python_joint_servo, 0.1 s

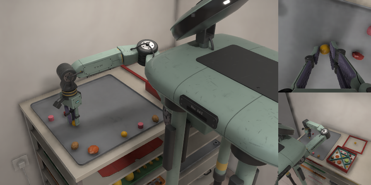R joints 22 105 -91 106 -76 85 -22, 641 253 32, 0 0 -100, 97 25 0, 25. Torso joints 587. Base. Camera -371 615 868, 68 -49 -55, -59 -81 -1
arm.servo_j([0.388, 1.832, -1.583, 1.842, -1.321, 1.491, -0.384])
arm.gripper.move(0.025)
torso.move(0.587)
base.move(0.000, 0.000, 0.000)

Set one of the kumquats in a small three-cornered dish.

arm.servo_j([0.392, 1.836, -1.578, 1.843, -1.316, 1.494, -0.381])
arm.gripper.move(0.022)
